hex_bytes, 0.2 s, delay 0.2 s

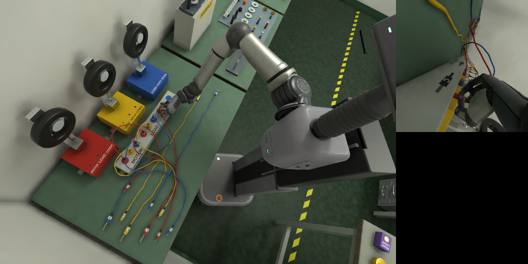R -50 830 427, -87 48 9, -17 -13 -98, 0, tips 10 31 90, 16 46 92, 6 37 53, -9 36 47. Base. Camera 891, 16 92 36, 99 -17 0

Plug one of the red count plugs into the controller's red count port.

800800800800800800E8A8067BB8037F88407F98007F980D800800800800800800
